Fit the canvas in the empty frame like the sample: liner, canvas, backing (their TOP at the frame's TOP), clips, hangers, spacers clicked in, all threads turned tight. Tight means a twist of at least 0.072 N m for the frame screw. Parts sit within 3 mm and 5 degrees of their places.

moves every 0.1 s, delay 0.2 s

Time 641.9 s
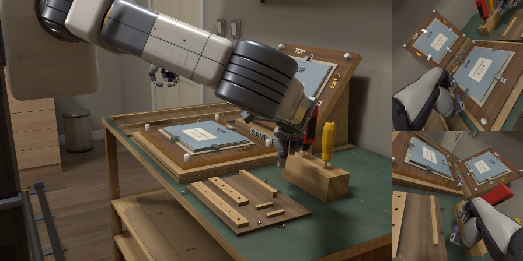C518 R554602496503599514516486598009t517529607i518564608m506544574r490540566l478539560e522528395 L473573599500600500400500498005t518467606i518439608m506457574r490460566l479461560e367519612

hold
R500509500
R501519498
R502526497
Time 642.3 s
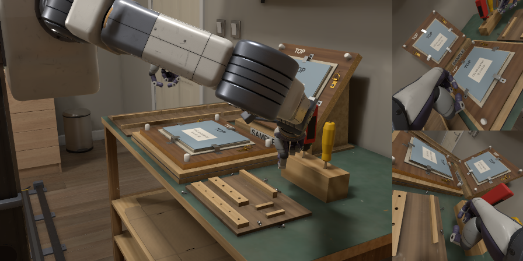C518 R555602496503599514516486598009t517529607i518564608m506544574r490540566l478539560e522528395 L473573598500600500400500498005t518467606i518439608m506457574r490460566l479461560e368519612

R502526498
R501522499
R500515499
R500507500
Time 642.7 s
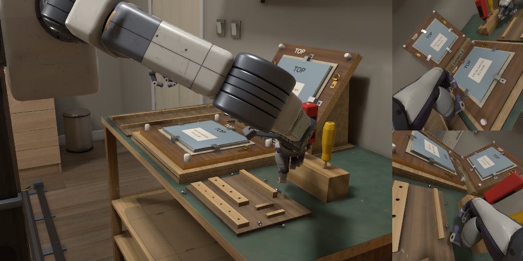C518 R555612495502599514516486598009t517529607i518564608m506544574r490540566l478539560e521533397 L473573598500600500400500498005t518467606i518439608m506457574r490460566l479461560e368519612

hold
hold
hold
hold
R500510500
